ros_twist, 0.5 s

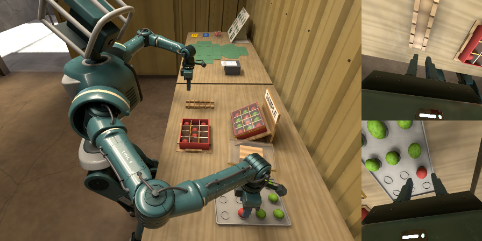R 473 -421 66, -1 0 -100, -26 -97 1, 47. L 419 297 140, -1 -1 -100, -24 -97 1, 20. Base. Camera 224 -758 746, 10 78 -62, 99 -16 -4

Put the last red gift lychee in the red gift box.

right_twist: {linear: {x: 0.000, y: 0.001, z: -0.057}, angular: {x: 0.00, y: 0.00, z: 0.00}}
right_gripper: {position: 0.047}
left_twist: {linear: {x: 0.000, y: 0.000, z: 0.000}, angular: {x: 0.00, y: 0.00, z: 0.00}}
left_gripper: {position: 0.020}
cmd_vel: {linear: {x: 0.000, y: 0.000}, angular: {z: 0.000}}
